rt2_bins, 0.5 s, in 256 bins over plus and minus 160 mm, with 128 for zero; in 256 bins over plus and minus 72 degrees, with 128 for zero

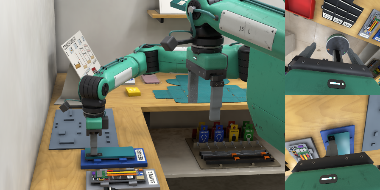R 605 -263 46, 1 -1 -100, -17 -99 0, 0. L 446 204 333, 0 0 -100, 0 -100 0, 110. Camera 844 1102 649, -27 -92 -29, -96 27 1

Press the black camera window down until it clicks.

0 129 128 138 128 128 128 255 129 128 128 128 128 128 0
